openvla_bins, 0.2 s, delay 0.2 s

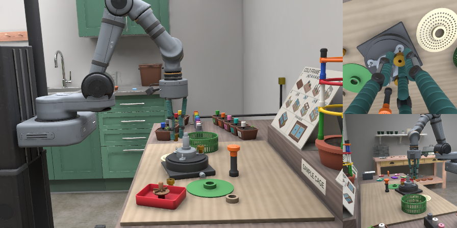R 15 75 1284, 5 98 18, -45 -14 88, 24. Base. Camera 439, -4 -98 -18

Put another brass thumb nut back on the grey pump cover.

128 128 128 128 127 128 37 128 128 128
